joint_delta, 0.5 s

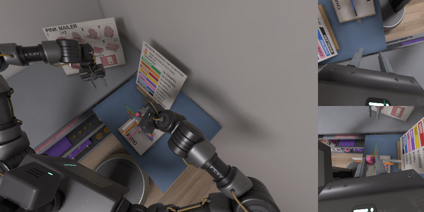R joints 130 46 -99 125 -39 28 -69, 429 -94 342, 9 70 -71, 99 -13 0, 25. L joints 137 20 -138 95 -49 55 -154, 517 196 241, -19 -17 -97, -67 75 0, 46. Torso joints 600. Base. Camera 264 -250 961, 36 14 -92, 40 -91 2

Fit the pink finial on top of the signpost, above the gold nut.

R481476501496507475501475 L500500500500500500499500 B500500500
